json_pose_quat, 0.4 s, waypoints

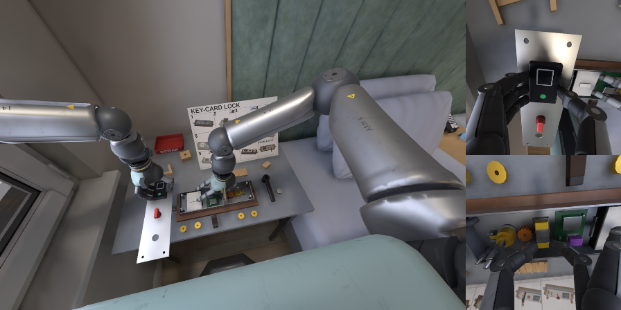R 435 -35 51, 9 3 -100, -1 100 3, 14, tips 0 -17 144, 23 102 130, 0 15 146, -23 102 129. L 448 201 123, -6 2 -100, -1 -100 -2, 44, tips 0 31 144, 23 -30 146, 0 -30 146, -23 -30 146. Base. Camera 131 -15 652, 63 -13 -77, -20 -98 0
{"right": {"position": [0.435, -0.035, 0.051], "rotation": [0.046, -0.006, 0.999, 0.017], "gripper": 0.014, "thumb": [0.000, -0.017, 0.144], "index": [0.023, 0.102, 0.130], "middle": [0.000, 0.015, 0.146], "ring": [-0.023, 0.102, 0.129]}, "left": {"position": [0.448, 0.201, 0.123], "rotation": [0.009, -1.000, 0.002, 0.030], "gripper": 0.044, "thumb": [0.000, 0.031, 0.144], "index": [0.023, -0.030, 0.146], "middle": [0.000, -0.030, 0.146], "ring": [-0.023, -0.030, 0.146]}, "base": [0.000, 0.000, 0.000]}

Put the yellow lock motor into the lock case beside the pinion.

{"right": {"position": [0.438, -0.036, 0.046], "rotation": [0.002, -0.005, 1.000, 0.023], "gripper": 0.000, "thumb": [0.000, -0.002, 0.139], "middle": [0.000, -0.006, 0.137], "ring": [-0.023, 0.102, 0.130]}, "left": {"position": [0.448, 0.201, 0.124], "rotation": [0.009, -0.999, 0.002, 0.032], "gripper": 0.029, "thumb": [0.000, -0.001, 0.133], "index": [0.023, -0.013, 0.142], "middle": [0.000, -0.010, 0.139], "ring": [-0.023, -0.010, 0.140]}}
